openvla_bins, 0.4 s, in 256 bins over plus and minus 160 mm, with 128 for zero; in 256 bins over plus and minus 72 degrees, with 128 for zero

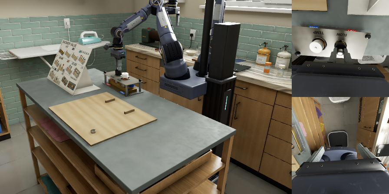R 186 -529 1798, -1 92 38, 76 -24 60, 110. L -178 -187 1592, -2 92 38, -59 -32 74, 21. Base. Camera 563, 1 -92 -38

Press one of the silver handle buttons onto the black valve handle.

128 128 128 128 128 128 255 128 118 124 128 128 128 25 128 128 128
